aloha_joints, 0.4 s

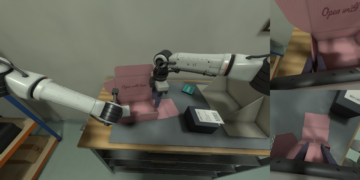R joints 96 22 -103 77 -82 81 -44, 532 -116 87, 0 -1 -100, -99 -13 1, 52. L joints 97 22 -121 116 -133 74 -64, 491 101 38, 58 9 -81, 15 -99 0, 17. Torso joints 364. Base. Head 0 42. Camera 151 1 520, 74 0 -67, 0 -100 0
[1.685, 0.387, -2.108, 2.025, -2.326, 1.298, -1.112, 0.13, 1.671, 0.391, -1.806, 1.345, -1.432, 1.409, -0.770, 0.41, 0.364, 0.000, 0.000, 0.000, -0.001, 0.735]

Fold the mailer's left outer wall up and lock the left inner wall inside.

[1.695, 0.399, -2.104, 2.042, -2.311, 1.298, -1.121, 0.06, 1.648, 0.390, -1.819, 1.341, -1.446, 1.381, -0.769, 0.41, 0.363, 0.000, 0.000, 0.001, -0.001, 0.734]
